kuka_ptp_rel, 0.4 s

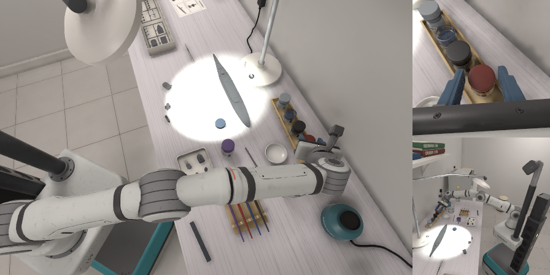R joints -33 69 36 49 63 94, 663 576 67, -12 73 -68, 99 17 0, 47. Torso joints 350. Camera 515 190 718, -23 36 -91, 90 43 -6

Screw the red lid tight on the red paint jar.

PTP_REL {A1 -0.05, A2 0.36, A3 -0.55, A4 -0.31, A5 0.24, A6 0.36}
GRIP(28.7)
